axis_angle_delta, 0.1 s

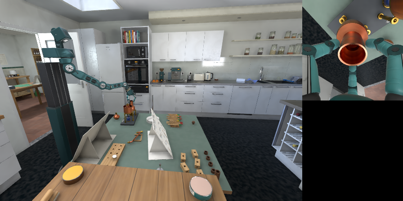R 526 414 213, 0 0 -100, -88 -48 0, 61, tips 0 -39 152, 34 20 152, -33 19 152. Base. Camera 1070 -1110 744, -17 94 -31, 98 17 -1

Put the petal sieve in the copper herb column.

position: 0.0 0.0 0.0; rotation: 0.66 -0.73 0.15 0.1; gripper: 6.9; thumb: 0.0 -0.4 0.0; index: 0.3 0.2 0.0; middle: -0.4 0.3 0.0
base: 0.0 0.0 0.0
